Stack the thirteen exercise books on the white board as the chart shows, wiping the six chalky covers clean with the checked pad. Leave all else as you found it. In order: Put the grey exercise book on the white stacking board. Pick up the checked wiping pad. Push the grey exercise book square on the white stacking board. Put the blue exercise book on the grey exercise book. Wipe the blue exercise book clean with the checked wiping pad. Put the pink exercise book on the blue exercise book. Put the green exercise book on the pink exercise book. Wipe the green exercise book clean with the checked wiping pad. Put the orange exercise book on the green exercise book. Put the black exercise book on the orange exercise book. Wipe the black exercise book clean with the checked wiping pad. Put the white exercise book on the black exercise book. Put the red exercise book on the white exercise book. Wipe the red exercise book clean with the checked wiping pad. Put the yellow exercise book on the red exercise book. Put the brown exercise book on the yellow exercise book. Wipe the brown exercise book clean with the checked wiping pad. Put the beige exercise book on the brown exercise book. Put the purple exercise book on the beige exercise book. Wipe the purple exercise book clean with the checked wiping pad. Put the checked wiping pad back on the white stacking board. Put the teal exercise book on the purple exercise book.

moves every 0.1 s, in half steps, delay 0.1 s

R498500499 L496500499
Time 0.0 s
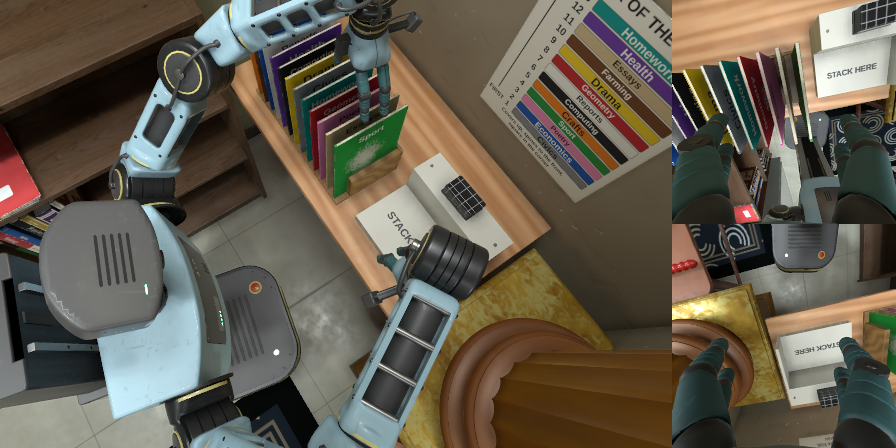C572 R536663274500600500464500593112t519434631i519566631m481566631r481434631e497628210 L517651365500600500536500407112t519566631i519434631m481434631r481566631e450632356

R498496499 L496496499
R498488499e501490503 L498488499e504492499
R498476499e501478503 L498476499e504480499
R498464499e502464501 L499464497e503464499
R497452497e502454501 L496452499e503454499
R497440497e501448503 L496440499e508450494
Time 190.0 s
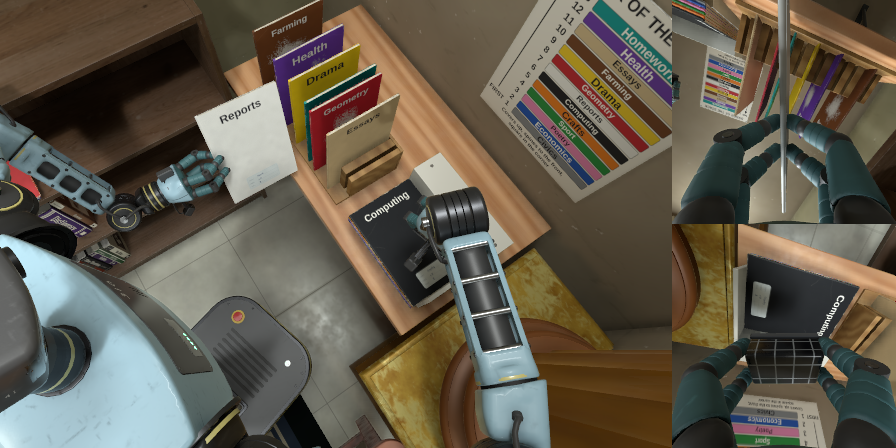C572 R554675303518596520425500566067t519459632i519542631m481542631r481459632e550615212 L447701344585500552452542578000t519507630i519492630m481492631r481508630e353646338

Ri497469495m498468495r499531494 L581500372460506475500e579578516
Ri497469495m498468495r499531494 L581500372460506475500
Ri497469495m498468494r499531494 L583500373460506475500
Ri497469495m498468494r499531494 L583498373459508477500
Ri497469495m498468494r499531494 L583498373457508476500e589582475
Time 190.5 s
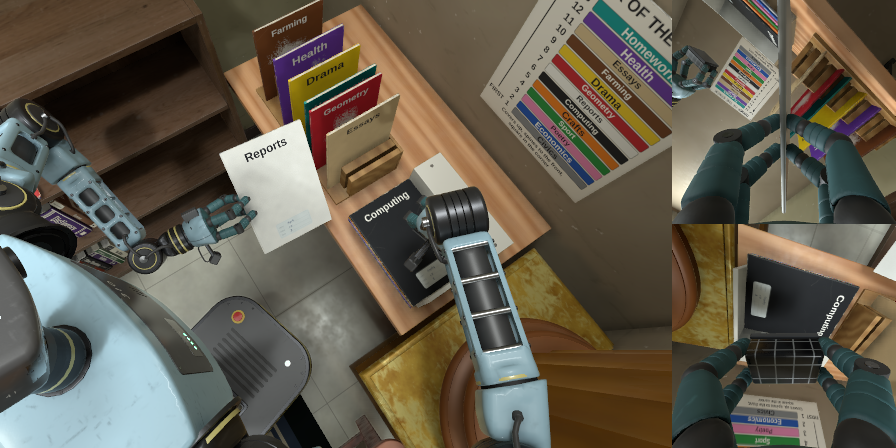C572 R554675303518596520425500566067t519459632i519542631m481542631r481459632e549615212 L462701322587500550463567565000t519507630i519492630m481492631r481508630e367661340

Ri497469495m498468495r499531494 L581498372457508476500e590578465
Ri497469495m498468495r499531494 L583500375457506476500e591574455
Ri497469495m498468494r499531494 L588500378457506476500e588568445
Ri497469495m498468494r499531494 L595500389457504476500e588560439
Ri497469495m498468494r499531494 L611500413459502477500e590546440
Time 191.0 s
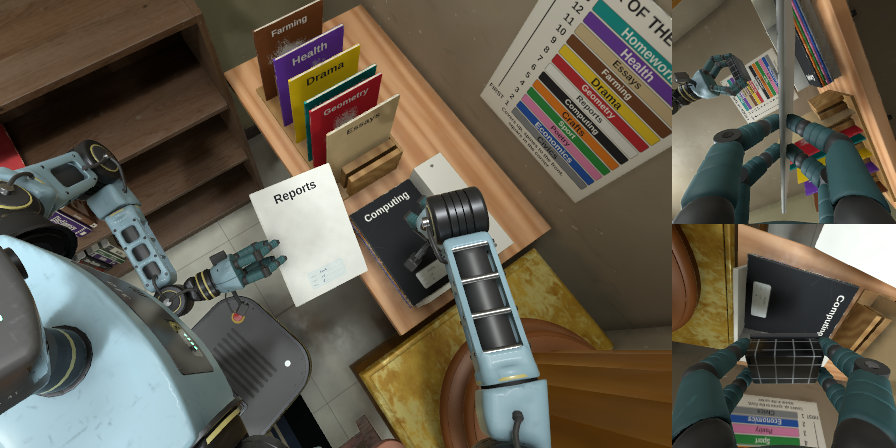C572 R554675303518596520425500566067t519459632i519542631m481542631r481459632e549615212 L479701297589500546478588542000t519507630i519492630m481492631r481508630e386679330

Ri497469495m498468495r499531494 L626500445458498479500e588532445
Ri497469495m498468495r499531494 L636500481462494480500e586516458
Ri497469495m498468494r499531494 L639500511466492481500e581504468
Ri497469495m498468494r499531494 L634500533470490482500e577494475
Ri497469495m498468494r499531494 L629500544473488485500t499481490i500532478m500532477e572490478
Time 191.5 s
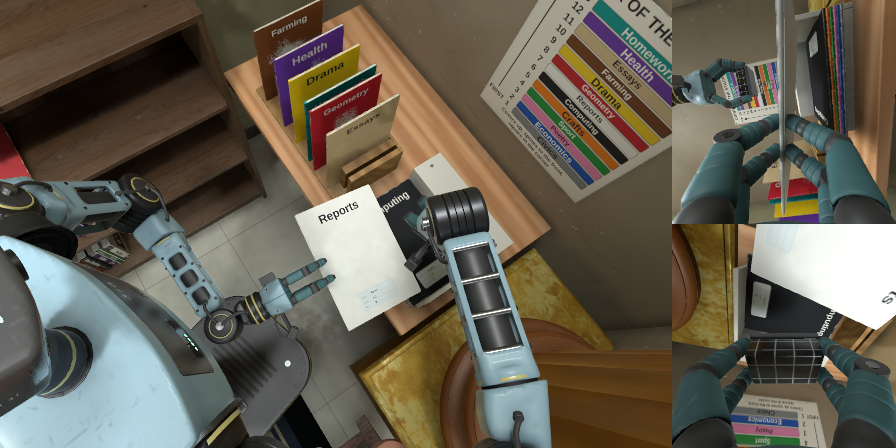C572 R554675303518596520425500566067t519459632i519542631m481542631r481459632e549615212 L504701290587499550491598516000t519507630i519492630m481492631r481508630e405687317

Ri497469495m498468495r499531494 L612500543477490487500e564486482
Ri497469495m498468495r499531494 L593502537482492490500
Ri497469495m498468494r499531494 L565502526488494492500
Ri497469495m498468494r499531494 L545502518491496495500
Ri497469495m498468494r499531494
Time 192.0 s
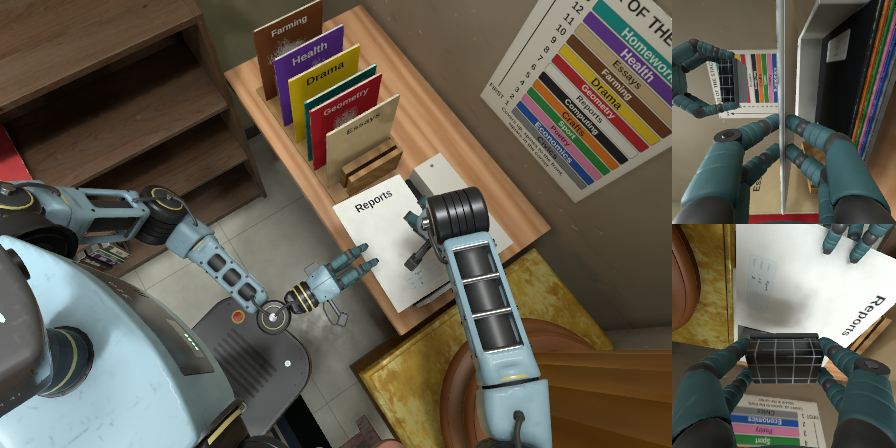C572 R554675303518596520425500566067t519459632i519542631m481542631r481459632e549615212 L525701298583500556500600501000t518507630i519492630m481492631r481508630e420685309

Ri497469495m498468495r499531494
Ri497469495m498468495r499531494 L502502501
Ri497469495m498468494r499531494
Ri497469495m498468494r499531494
Ri497469495m498468494r499531494
Ri497469495m498468495r499531494 L501500498
